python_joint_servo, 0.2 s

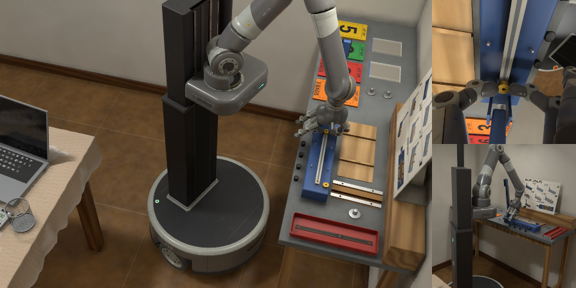R joints -48 31 -36 128 35 45 116, 434 161 71, -9 15 -98, -88 -48 1, 15, tips 0 -21 157, 30 108 170, 0 18 159, -30 109 170. Torso joints 783. Base. Camera 921 -1196 1495, -40 54 -74, 79 61 2
arm.servo_j([-0.843, 0.544, -0.621, 2.226, 0.611, 0.791, 2.017])
arm.gripper.move(0.015)
arm.move_thumb(0.000, -0.021, 0.157)
arm.move_index(0.030, 0.108, 0.170)
arm.move_middle(0.000, 0.018, 0.159)
arm.move_ring(-0.030, 0.109, 0.170)
torso.move(0.783)
base.move(0.000, 0.000, 0.000)

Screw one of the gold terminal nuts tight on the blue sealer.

arm.servo_j([-0.944, 0.535, -0.718, 2.298, 0.813, 0.713, 2.372])
arm.gripper.move(0.000)
arm.move_thumb(0.000, -0.013, 0.153)
arm.move_index(0.030, 0.106, 0.172)
arm.move_middle(0.000, 0.007, 0.154)
arm.move_ring(-0.030, 0.104, 0.172)
